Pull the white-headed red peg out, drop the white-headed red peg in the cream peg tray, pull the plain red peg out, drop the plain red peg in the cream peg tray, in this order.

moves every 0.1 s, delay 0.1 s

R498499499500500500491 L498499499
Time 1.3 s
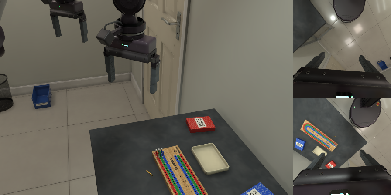C533 R490581388500600500411500545110e463494319 L432580470500600500411500545110e357488441

R499501500500497500500
R501504500500493500481
R504510501500489500500
R506516502500485500490
R507520502500482500500
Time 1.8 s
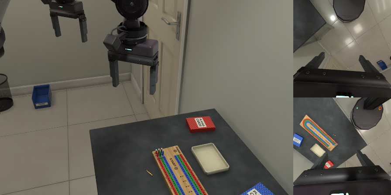C533 R492585389499600500405499530081e466494321 L432580470500600500411500545110e357488441

R508521502500481499491
R507521501500481499500
R507520501501481500491
R507520502501481500500
R506521502500482499490
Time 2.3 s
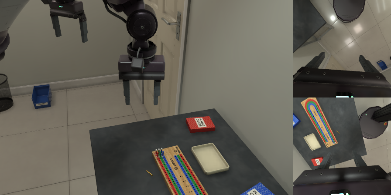C533 R497597390499600500400499493063e471497326 L432580470500600500411500545110e357488441

R506521502500482499500e510503514
R506521502500481500490
R506521501500481500500
R505521501501482500491
R505521501501482499500
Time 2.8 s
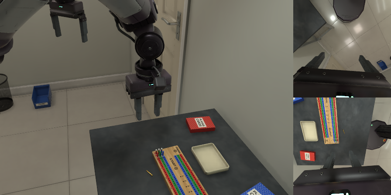C533 R501610392499600500409499458034e476500332 L432580470500600500411500545110e357488441

R505521501500481499491
R504521501500481500500
R504522501500482500490
R503522501500482499500
R502522500501481499500e507507515
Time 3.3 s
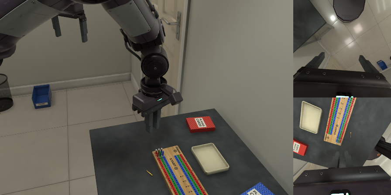C533 R504623392500600499430499429015e481505339 L432580470500600500411500545110e357488441

R502521500501481500500e507508515
R502521500500482500500
R501520500500482500500
R500517500500481499500
R499512500501483499500
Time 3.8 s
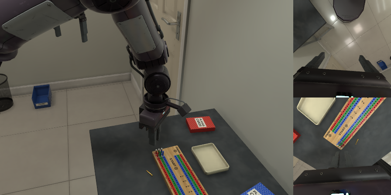C533 R506635393500600499460499408015e485509346 L432580470500600500411500545110e357488441

R499507500501488500500
R499502499500493500500
R498500499
hold
hold
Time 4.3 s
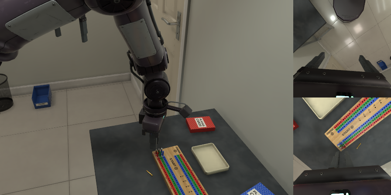C533 R506637393500600500471500404015e485510347 L432580470500600500411500545110e357488441

hold
hold
hold
R498497498
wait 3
R499504499
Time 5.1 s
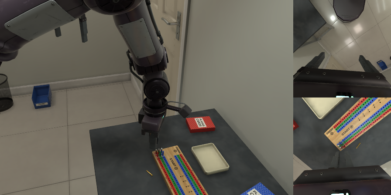C533 R506637393500600500471500404015e485509347 L432580470500600500411500545110e357488441

R499509499
R499512499
R498512499
R498509499
R499505499
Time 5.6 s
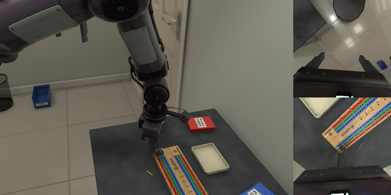C533 R506643393500600500471500404015e487514349 L432580470500600500411500545110e357488441

hold
hold
R498498500501500500484
hold
R499499499
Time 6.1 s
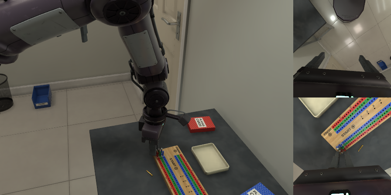C533 R506644393500600500471500404015e487514348 L432580470500600500411500545110e357488441

hold
hold
hold
hold
R499498499
R499496499
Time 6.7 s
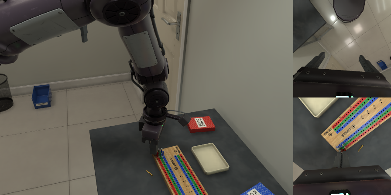C533 R506644393500600501471500404004e487514348 L432580470500600500411500545110e357488441

R498493499
R498491499
R499487500
R499485500
R499486499e496491502
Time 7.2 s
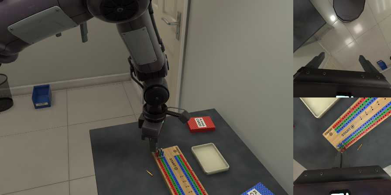C533 R506639393500600501471501404004e486511346 L432580470500600500411500545110e357488441

R498489499
R499493499
R499497499
hold
hold
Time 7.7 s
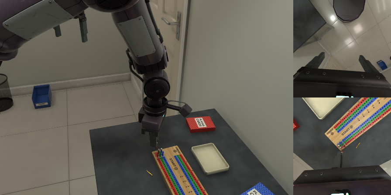C533 R506636392500600500471500404004e485508346 L432580470500600500411500545110e357488441

R504495499500496499500
R513491497500492499500
R528490495500489500500
R543492492500486500500
R549496491500484500500
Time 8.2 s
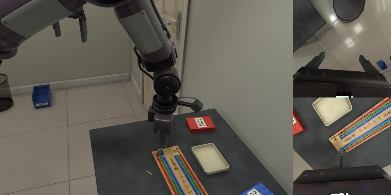C533 R518632390500600500488500401004e484507348 L432580470500600500411500545110e357488441

R550501491500484500500
R549505492500484499500
R546509492500484499500
R538515493500484499500
R528520494500485499500
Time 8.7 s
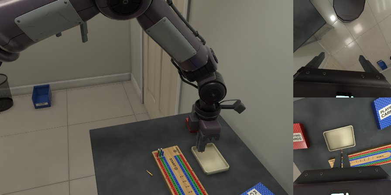C533 R544637386499600500519500402004e489517359 L432580470500600500411500545110e357488441

R516518496500488499500
R505513498500492499500
R499505500500496499500
R498500500
hold
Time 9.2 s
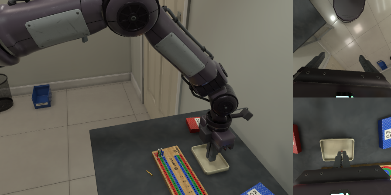C533 R549644385501600499532499405004e490523363 L432580470500600500411500545110e357488441

hold
R498499499500500500512 L499500500
hold
hold
hold
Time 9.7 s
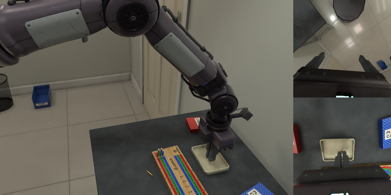C533 R549644385500600499532499405004e490523363 L432580471500600500411500545110e357488441

hold
hold
R498497499
R497492499
R492486500
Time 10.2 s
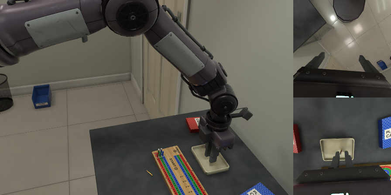C533 R548643385500600499532499405016e490522362 L432580471500600500411500545110e357488441

R478481501
R463479501e491471490
R455482502e489471489
R452489502e490478489
R452495501500500501500e492484491
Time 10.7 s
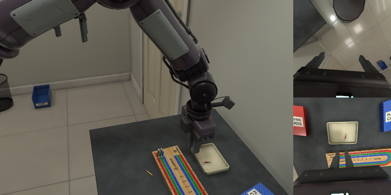C533 R529634387501600500532500405016e485507355 L432580470500600500411500545110e357488441

R453499501e493487493
R456502502e496492495
R460504502e498496497
R472505501e501502499
R484506500e502504501
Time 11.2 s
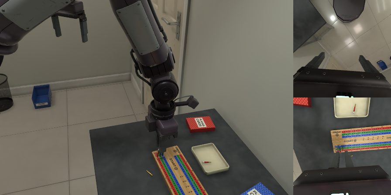C533 R508636388500600500532500405016e482503352 L432580471500600500411500545110e357488441

R492504500501500501500e502503502
Re502502502
hold
hold
R499503500500500499500
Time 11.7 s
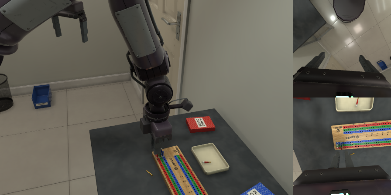C533 R507637388499600501532501405016e482503352 L432580470500600500411500545110e357488441

R499508500499500499500
R499511500
R499511499
R500508499
R499505499
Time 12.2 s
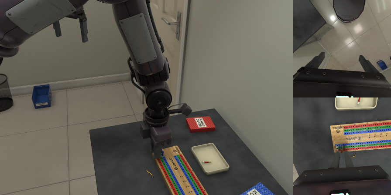C533 R507643388500600499532499405016e485508354 L432580471500600500411500545110e357488441

hold
hold
R499499500500500500484
hold
hold
hold
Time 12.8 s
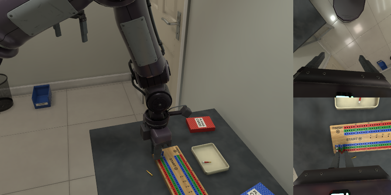C533 R507644388500600500532500405016e485508354 L432580471500600500411500545110e357488441

hold
hold
hold
R498497499
R498496499
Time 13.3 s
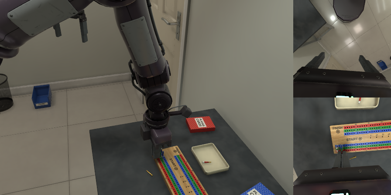C533 R507643388500600500532500405003e485508354 L432580471500600500411500545110e357488441

R499494499
R499491499
R499487500
R498485500
R498486500
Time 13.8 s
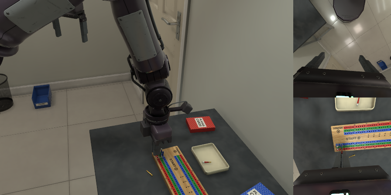C533 R507638388500600500532500405003e483505353 L432580470500600500411500545110e357488441

R499488500
R499493499
hold
hold
R504495500
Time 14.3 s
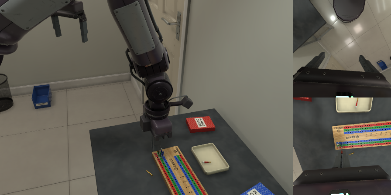C533 R507636388500600500532500405003e482502352 L432580471500600500411500545110e357488441

R512491501
R526491503 L498499499
R539493504
R546496504
R547500505501500499500e509518519
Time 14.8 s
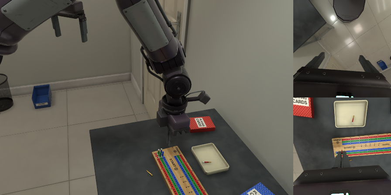C533 R524632390500600499532500405003e484505355 L432580470500600500411500545110e357488441

R545506505
R543510504
R534516503
R525520502
R513518501
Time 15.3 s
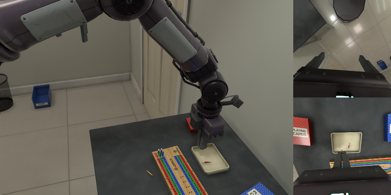C533 R545640392500600500532500405003e489519365 L432580470500600500411500545110e357488441

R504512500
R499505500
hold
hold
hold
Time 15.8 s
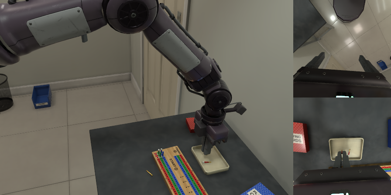C533 R547644392501600500532500405003e490523366 L432580470500600500411500545110e357488441

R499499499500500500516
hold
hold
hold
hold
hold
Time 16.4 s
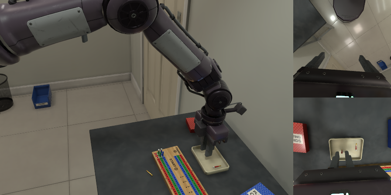C533 R547644392500600500532500405019e490523366 L432580470500600500411500545110e357488441

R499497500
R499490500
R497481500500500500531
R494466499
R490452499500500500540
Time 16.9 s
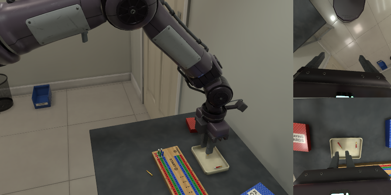C533 R546638392500600500532500405019e488517364 L432580471500600500411500545110e357488441

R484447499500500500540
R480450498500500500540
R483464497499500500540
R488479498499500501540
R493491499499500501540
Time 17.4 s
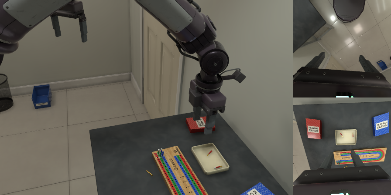C533 R539615392501600500532500405070e481500357 L432580470500600500411500545110e357488441

R497497499500500500533
R498499499
hold
hold
hold
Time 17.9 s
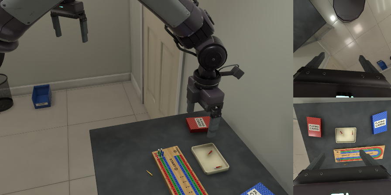C533 R538614391500600500532500405110e480500356 L432580470500600500411500545110e357488441

hold
R498498501
hold
hold
hold
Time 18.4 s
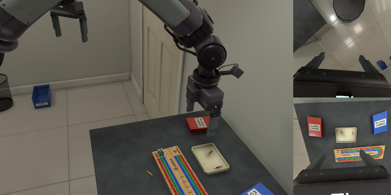C533 R538614392500600500532500405110e480500357 L432580470500600500411500545110e357488441

hold
R499499499
hold
hold
hold
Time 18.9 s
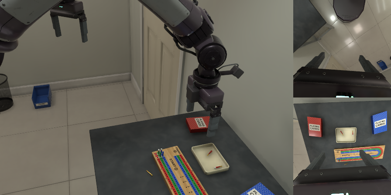C533 R538614392500600500532500405110e480500357 L432580470500600500411500545110e357488441

hold
hold
hold
hold
hold
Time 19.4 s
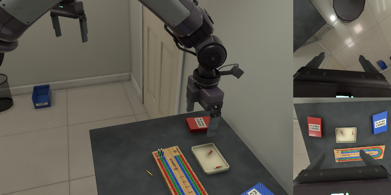C533 R538614392500600500532500405110e480500357 L432580470500600500411500545110e357488441

done
